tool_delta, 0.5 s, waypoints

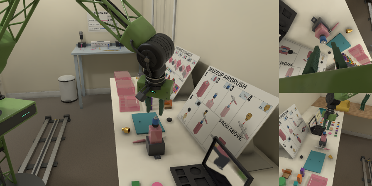R 55 347 679, 3 96 28, -93 -8 36, 36. Base. Camera 515, 0 37 93, 100 0 0

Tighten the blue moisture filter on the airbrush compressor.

R499496502499534437500 B500500500
